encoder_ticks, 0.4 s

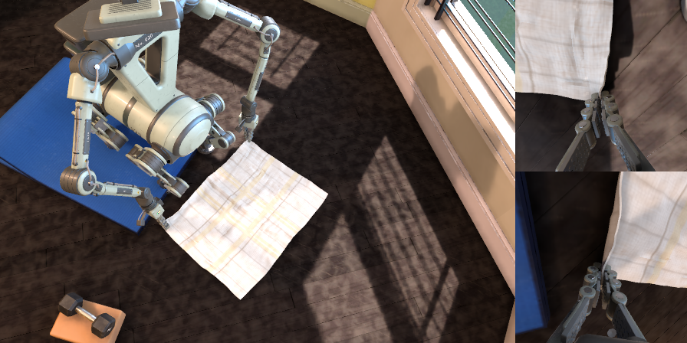R joints 35 48 -117 84 -7 -32 24, 314 -293 28, 31 4 -95, 95 0 31, 2. L joints 52 41 -136 81 -153 22 -156, 316 294 31, 7 -5 -100, -96 -26 -5, 2. Torso joints 11. Camera 1000 -649 1728, -27 42 -87, 80 60 4
2449,2590,716,3002,1967,1681,2319,2,2640,2517,501,2973,311,2296,268,2,11

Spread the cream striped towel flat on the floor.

2445,2591,719,2994,1962,1689,2321,24,2637,2515,500,2962,312,2287,267,24,11
